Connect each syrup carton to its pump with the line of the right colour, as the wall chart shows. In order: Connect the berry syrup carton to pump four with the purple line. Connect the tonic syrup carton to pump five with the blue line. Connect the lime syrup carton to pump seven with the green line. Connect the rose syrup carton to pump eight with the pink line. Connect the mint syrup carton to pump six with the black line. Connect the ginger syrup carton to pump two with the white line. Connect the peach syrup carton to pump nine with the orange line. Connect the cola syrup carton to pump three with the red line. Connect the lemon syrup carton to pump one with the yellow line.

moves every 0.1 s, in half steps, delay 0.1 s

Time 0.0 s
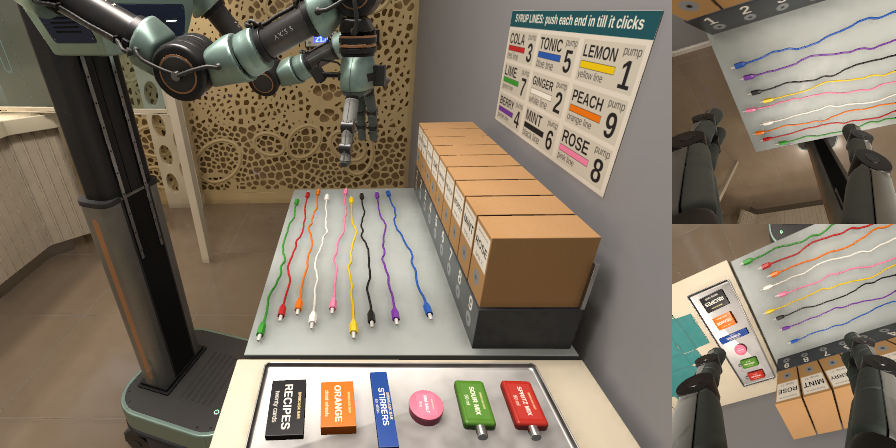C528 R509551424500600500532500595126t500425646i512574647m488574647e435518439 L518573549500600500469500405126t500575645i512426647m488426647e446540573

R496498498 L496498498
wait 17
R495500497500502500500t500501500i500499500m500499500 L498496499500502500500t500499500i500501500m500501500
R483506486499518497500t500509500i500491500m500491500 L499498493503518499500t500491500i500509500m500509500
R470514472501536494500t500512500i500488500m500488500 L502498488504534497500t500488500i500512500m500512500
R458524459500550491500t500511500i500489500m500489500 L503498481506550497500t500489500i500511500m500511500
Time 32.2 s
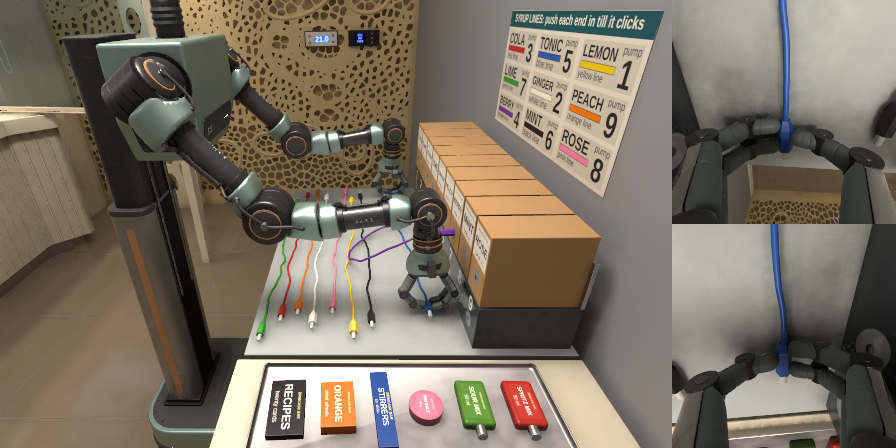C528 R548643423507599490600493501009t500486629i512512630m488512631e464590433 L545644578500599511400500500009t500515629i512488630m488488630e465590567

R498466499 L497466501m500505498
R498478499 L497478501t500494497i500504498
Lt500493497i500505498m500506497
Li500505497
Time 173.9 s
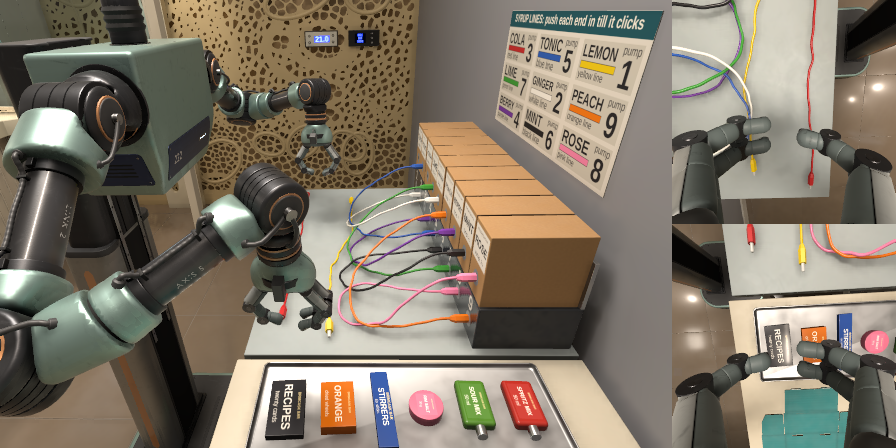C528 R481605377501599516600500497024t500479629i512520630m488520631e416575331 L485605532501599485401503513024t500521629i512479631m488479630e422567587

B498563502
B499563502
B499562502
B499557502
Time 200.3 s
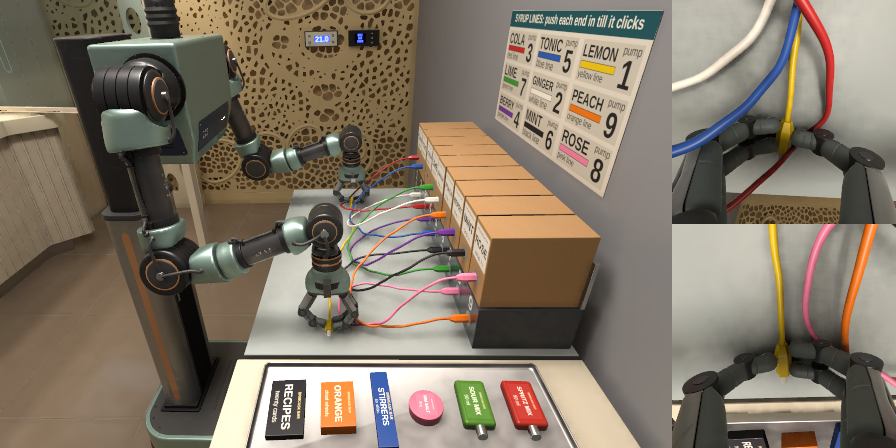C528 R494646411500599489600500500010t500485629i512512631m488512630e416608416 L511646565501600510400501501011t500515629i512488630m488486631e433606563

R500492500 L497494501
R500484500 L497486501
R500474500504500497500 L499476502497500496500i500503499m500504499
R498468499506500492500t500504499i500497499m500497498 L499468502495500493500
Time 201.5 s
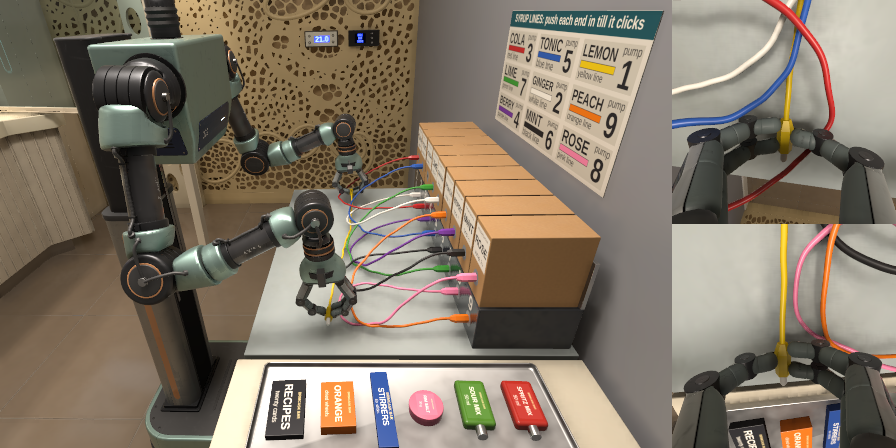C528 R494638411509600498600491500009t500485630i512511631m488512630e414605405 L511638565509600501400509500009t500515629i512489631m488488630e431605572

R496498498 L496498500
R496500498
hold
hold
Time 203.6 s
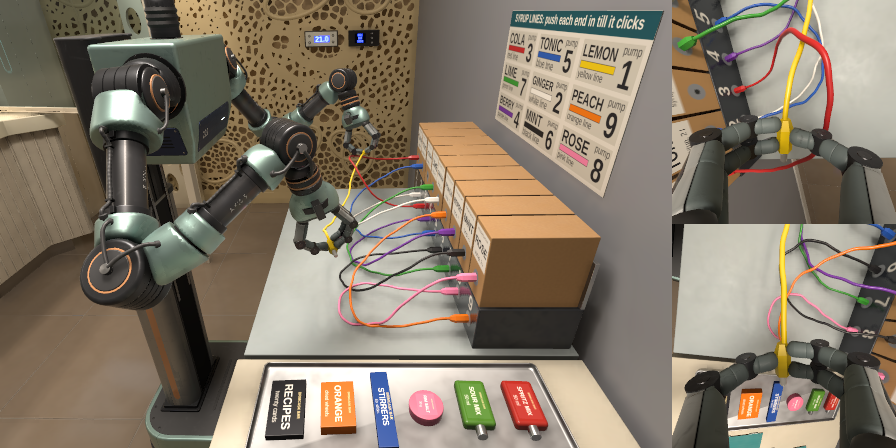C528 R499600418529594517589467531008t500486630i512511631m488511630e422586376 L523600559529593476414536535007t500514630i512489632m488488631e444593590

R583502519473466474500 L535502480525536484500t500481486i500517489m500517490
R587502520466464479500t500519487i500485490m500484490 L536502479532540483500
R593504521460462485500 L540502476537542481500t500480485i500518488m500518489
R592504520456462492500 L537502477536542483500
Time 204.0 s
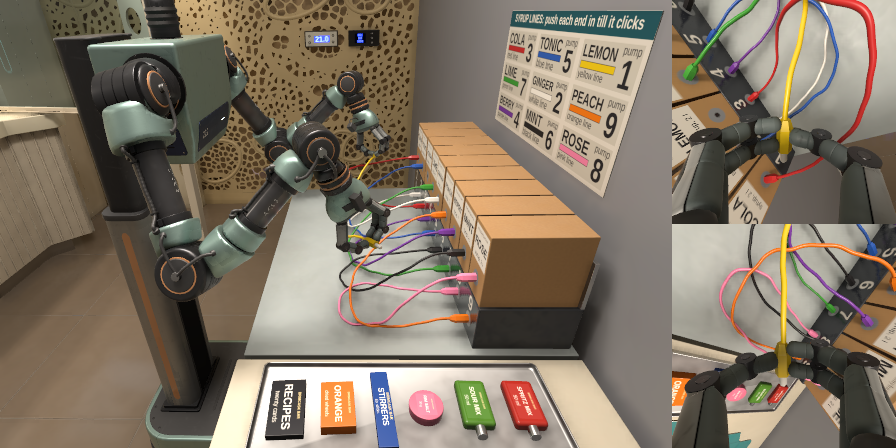C528 R518601422543590510569460560008t500486630i512511631m488511630e434601404 L532601554535592484433537564007t500513630i512489632m488488631e451598573

R582502517453464502500 L534500480530536487500
R554498513463474505500 L521500486521526491500
R521496507 L507498495510512494500
R500498500496498500500
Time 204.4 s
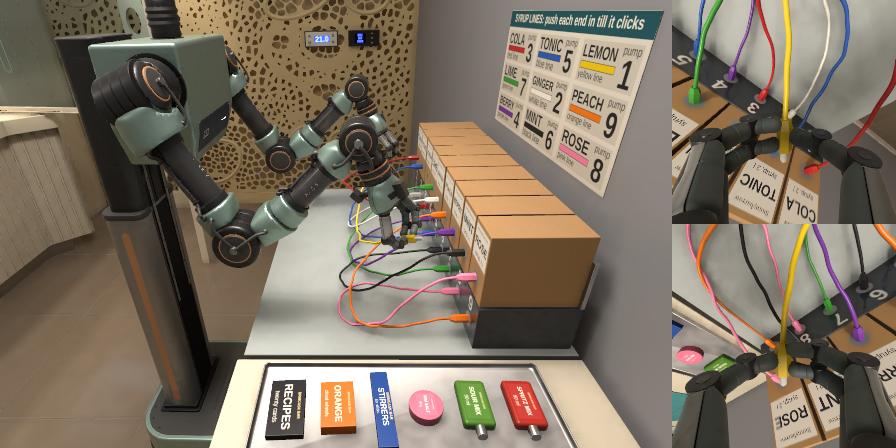C528 R536602425542591495550482585008t500486630i512511631m488511630e450599431 L540602550542591494457525587007t500513630i512489632m488489631e454599557

hold
L496498498
Rt500519485i500484489 B500501500
B500506500
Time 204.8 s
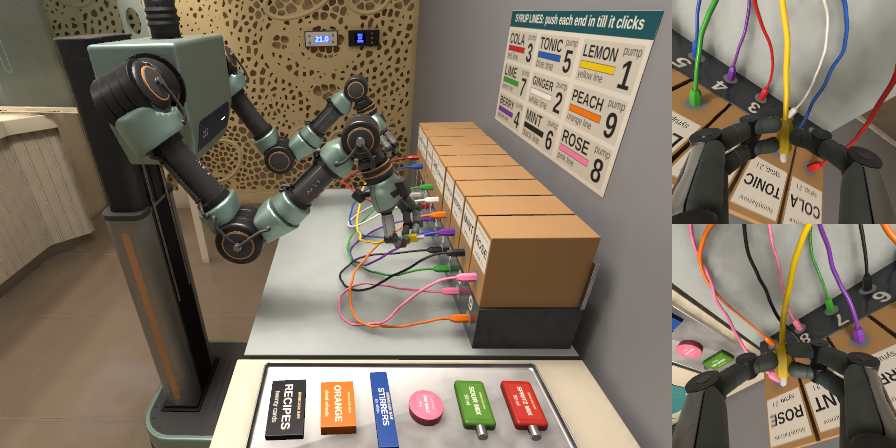C528 R536602425542590494550482585008t500486630i512511631m488511630e450599431 L540602550543590495457525587007t500514630i512489632m488488631e453599557

B500515500
B500527500
R498494508498500499500 B500538500
R499494511 B500546501
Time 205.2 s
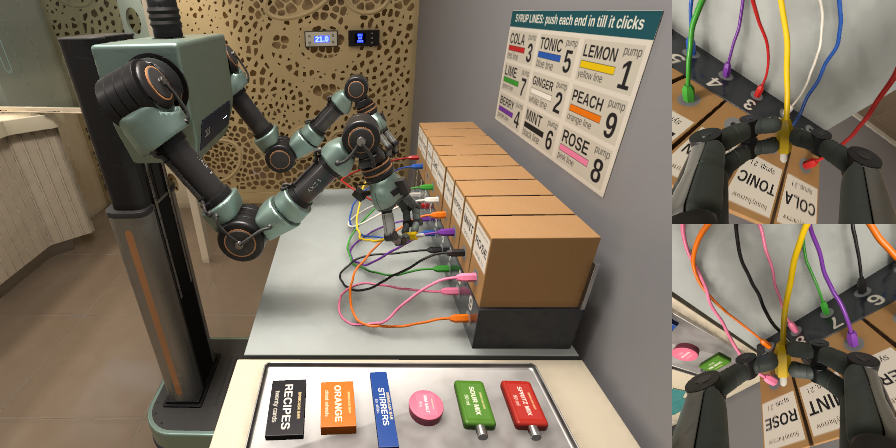C528 R536602432542590494550482585008t500486630i512511631m488511630e450599441 L540601557543590495457525587007t500513630i512489632m488488631e454599568

B500554501
B500560501
B500564500
R497498501 B500566500
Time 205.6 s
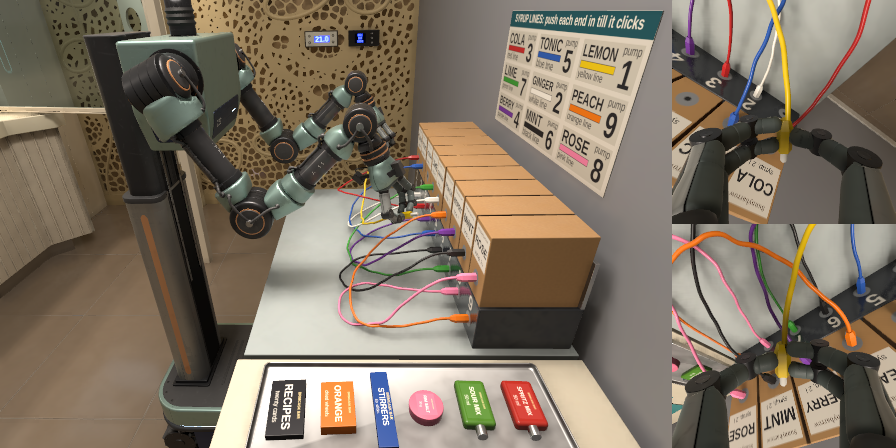C528 R537602454543590494549482585008t500486630i512511631m488511630e451599459 L540602579543590495457525587007t500513630i512489632m488488631e454599586

B500569501
B500567501
B500565501
B500558500
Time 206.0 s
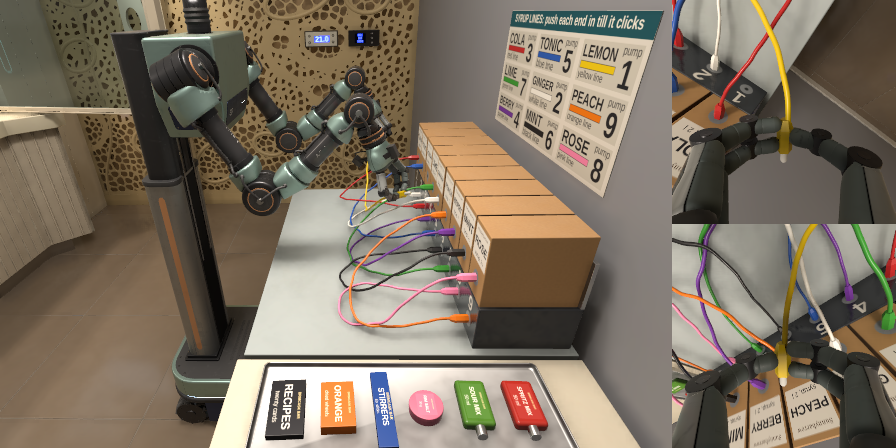C528 R538602483543590494549482585008t500486630i512511631m488511630e452599488 L541602608543590495457525587007t500513630i512489632m488488631e455599615

B500553501
B500544501
B500535500
B500524500
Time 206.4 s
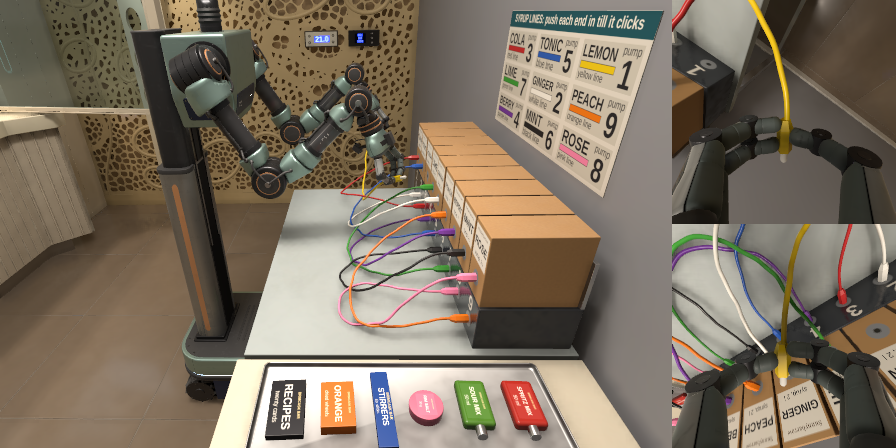C528 R539602507543590494549483585008t500486630i512511631m488511630e453599511 L542602631543590495457526586007t500513630i512489632m488488631e456599638

B500514500
hold
hold
hold
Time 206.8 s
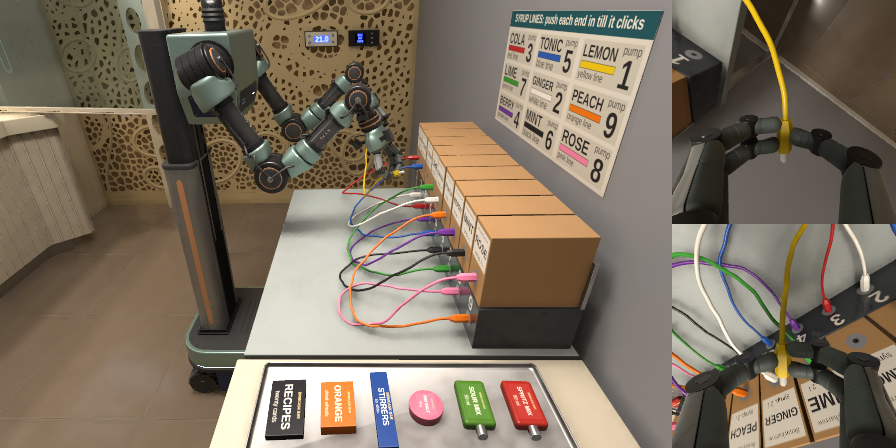C528 R539602514543590494549483585008t500486630i512511631m488511630e453599518 L542602638543590495457526586007t500513630i512489632m488488631e456599645

hold
hold
hold
R504500518502488501500 L504502475486514504500
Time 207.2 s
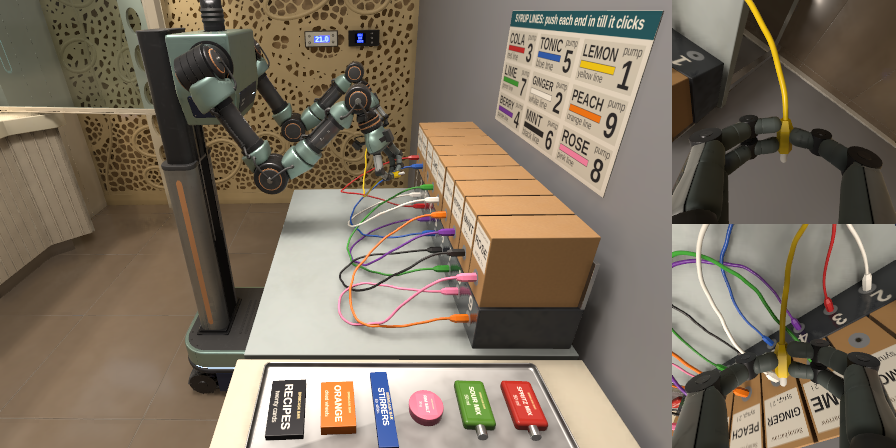C528 R539602513543590494549483585008t500486630i512511631m488511630e453599518 L542602638543590495457525586007t500513630i512489632m488488631e456599645

R511502535505474503500 L512506443473530508500
R516502550506462506500 L520510420460542510500
R521502559506456506500 L522512408455550512500
R521504566508454506500 L524514400449554514500
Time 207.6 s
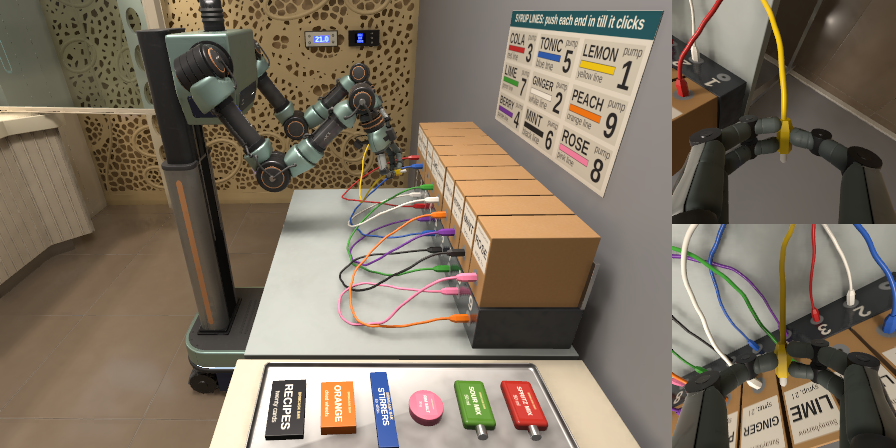C528 R541602519541591503535481592008t500486630i512511631m488511630e455598520 L545603627535590473471538588007t500513630i512489632m488488631e459597647

R522506564508454506500 L524518400449552514500
R523510553501462512500 L523532410456544510500
R526518544493470517500 L520552420464536508500
R529526527484482525500 L515580438479522505500
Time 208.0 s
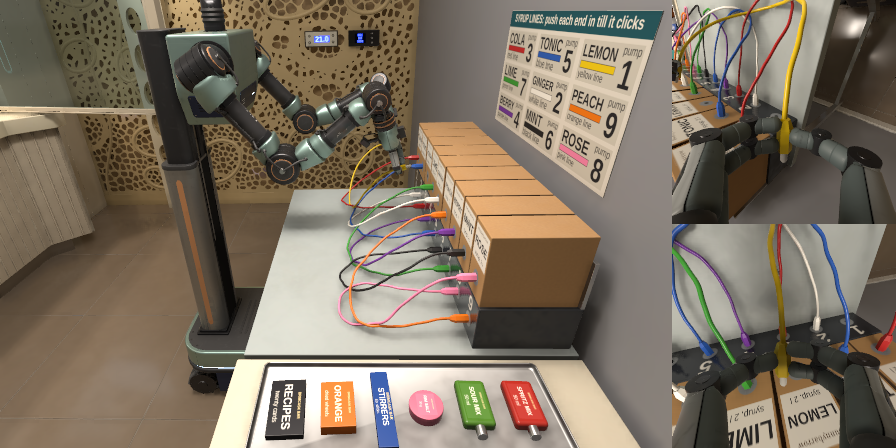C528 R547605533531593518506479598008t500486630i512511631m488511630e462593525 L549608606510576436496565576007t500513630i512489632m488488631e469591644

R529532513474490531500 L513600450490510501500
R522526505473496529500 L511594454
R517520502480500521500 L508580452
R507510499487502511500 L505556444501500498500
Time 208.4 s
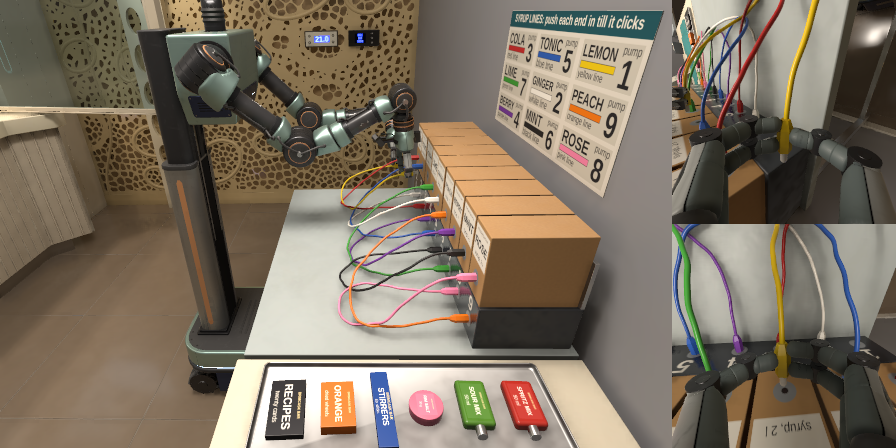C528 R553612537507600504499496600008t500486630i512511631m488511630e474580532 L553629593500569427502573569007t500514630i512489632m488488631e473587636

L504538438
L503522445
L501516455
L500506475
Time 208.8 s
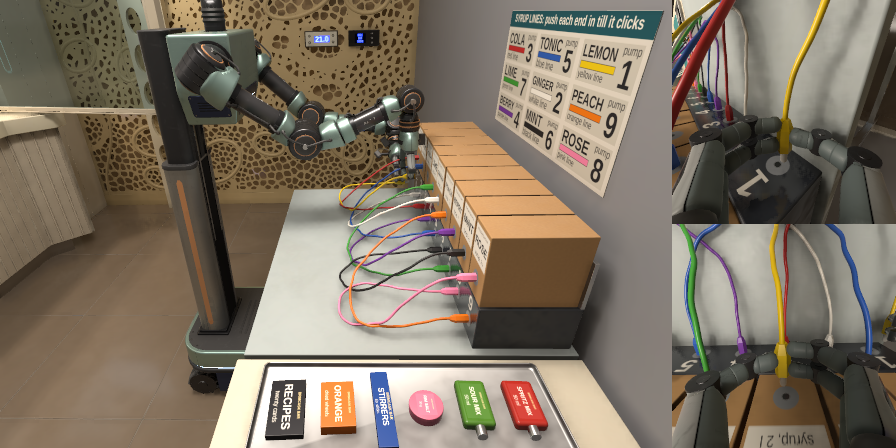C528 R554613536504600500500500600008t500486630i512511631m488511630e475579532 L554637582500569428503572569007t500514630i512489632m488488631e475584631

hold
L497498501
R497498501
hold
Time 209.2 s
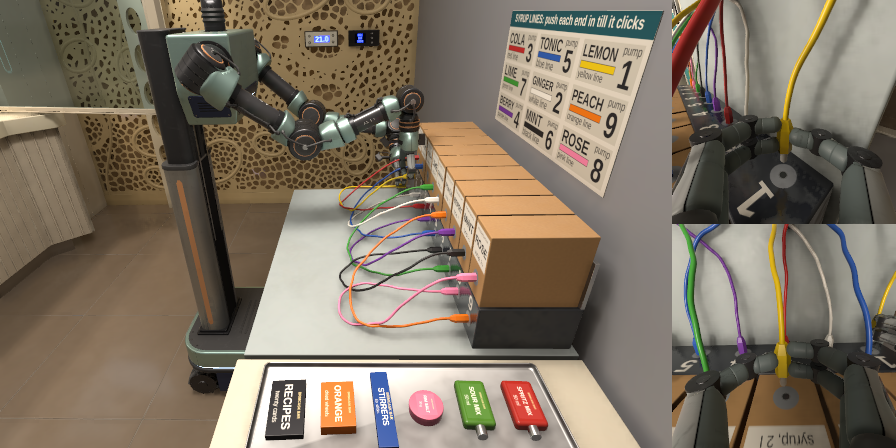C528 R554613536504600500500500600008t500486630i512511631m488511630e475579532 L555638579501569428503572569007t500514630i512489632m488488631e476583629

hold
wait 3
R511498501500498504500 L508496502501500498500
R521498502501498507500 L519496503
R524498502 L522496501500498496500
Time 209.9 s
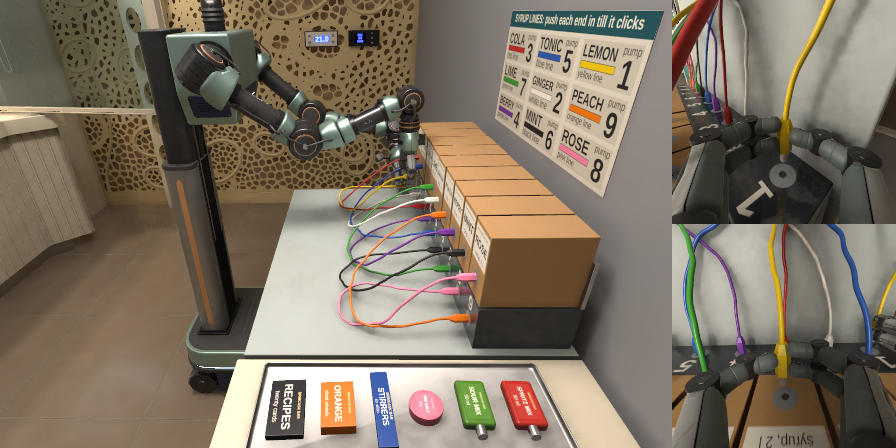C528 R554613537503600500499500600008t500486630i512511631m488511630e476578532 L555638579501569428503572569007t500514630i512489632m488488631e477582629

R518500501 L517498498501496494500
R514496499500500500500 L513498498499494493500
R510494499 L510496499499494493500
R510496499499500497500 L507498499500494496500
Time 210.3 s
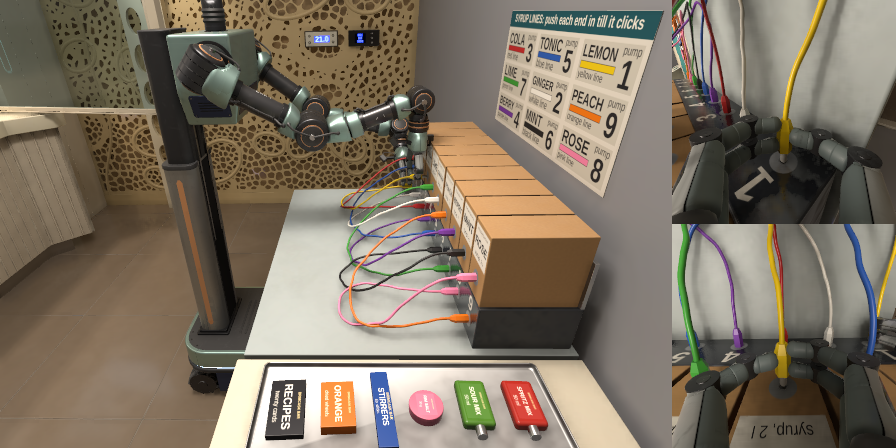C528 R559613537501600500499500600008t500486630i512511631m488511630e481572531 L560638579505569428504572569007t500513630i512489632m488488631e480579629

R509498500500500496500 L506496501500494496500
L506494501
hold
hold
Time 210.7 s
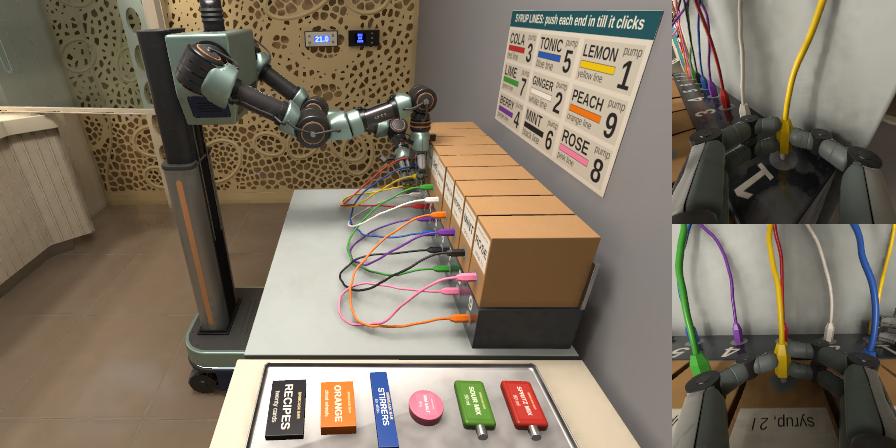C528 R561613537502600500499500600008t500486630i512511631m488511630e482570530 L561639579509569428503572569007t500513630i512489632m488489631e479580629

R509496500500500496500 L512494504500496496500
R516496500499500493500 L518492505
R519496499 L523492503500496496500
R521496500 L523494503
